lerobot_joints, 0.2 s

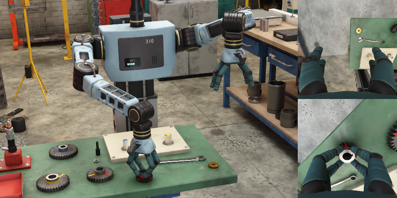R joints 81 11 -97 47 -90 78 -14, 599 -107 32, -1 0 -100, -64 -76 0, 14, tips 19 -16 130, 19 15 130, -19 15 130, -19 -16 130. L joints 119 38 -107 75 -69 97 -55, 542 237 296, 0 0 -100, 0 -100 0, 112, tips 19 66 131, 19 -66 131, -19 -66 131, -19 66 131. Torso joints 715. Base. Camera 1954 -373 796, -92 20 -34, 23 97 -4
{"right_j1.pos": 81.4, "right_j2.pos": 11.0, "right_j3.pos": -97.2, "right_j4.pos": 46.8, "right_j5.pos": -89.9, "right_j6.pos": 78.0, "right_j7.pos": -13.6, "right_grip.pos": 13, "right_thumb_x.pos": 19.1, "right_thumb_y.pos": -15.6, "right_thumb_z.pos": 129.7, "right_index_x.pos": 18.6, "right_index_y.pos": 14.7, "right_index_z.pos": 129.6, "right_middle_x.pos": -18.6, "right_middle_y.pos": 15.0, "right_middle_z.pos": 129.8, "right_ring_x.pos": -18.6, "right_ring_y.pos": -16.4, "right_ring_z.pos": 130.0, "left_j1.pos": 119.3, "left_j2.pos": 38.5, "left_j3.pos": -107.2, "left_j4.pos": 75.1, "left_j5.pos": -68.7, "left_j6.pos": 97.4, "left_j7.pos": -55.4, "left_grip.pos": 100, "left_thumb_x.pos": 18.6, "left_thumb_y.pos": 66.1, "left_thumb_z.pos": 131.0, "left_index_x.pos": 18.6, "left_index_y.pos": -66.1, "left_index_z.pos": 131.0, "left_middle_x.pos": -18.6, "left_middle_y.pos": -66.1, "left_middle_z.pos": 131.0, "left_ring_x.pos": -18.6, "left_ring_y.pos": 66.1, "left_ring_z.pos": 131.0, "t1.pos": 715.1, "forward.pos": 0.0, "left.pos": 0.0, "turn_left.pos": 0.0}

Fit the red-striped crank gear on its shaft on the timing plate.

{"right_j1.pos": 83.7, "right_j2.pos": 13.3, "right_j3.pos": -96.7, "right_j4.pos": 51.5, "right_j5.pos": -89.7, "right_j6.pos": 79.7, "right_j7.pos": -11.5, "right_grip.pos": 0, "right_thumb_x.pos": 18.6, "right_thumb_y.pos": -6.9, "right_thumb_z.pos": 126.7, "right_index_x.pos": 18.6, "right_index_y.pos": -1.2, "right_index_z.pos": 122.6, "right_middle_x.pos": -18.6, "right_middle_y.pos": -1.5, "right_middle_z.pos": 122.8, "right_ring_x.pos": -18.6, "right_ring_y.pos": 1.1, "right_ring_z.pos": 123.0, "left_j1.pos": 119.3, "left_j2.pos": 38.6, "left_j3.pos": -107.2, "left_j4.pos": 75.3, "left_j5.pos": -68.7, "left_j6.pos": 97.4, "left_j7.pos": -55.3, "left_grip.pos": 100, "left_thumb_x.pos": 18.6, "left_thumb_y.pos": 66.1, "left_thumb_z.pos": 131.0, "left_index_x.pos": 18.6, "left_index_y.pos": -66.1, "left_index_z.pos": 131.0, "left_middle_x.pos": -18.6, "left_middle_y.pos": -66.1, "left_middle_z.pos": 131.0, "left_ring_x.pos": -18.6, "left_ring_y.pos": 66.1, "left_ring_z.pos": 131.0, "t1.pos": 715.2, "forward.pos": -0.1, "left.pos": -0.1, "turn_left.pos": 0.0}
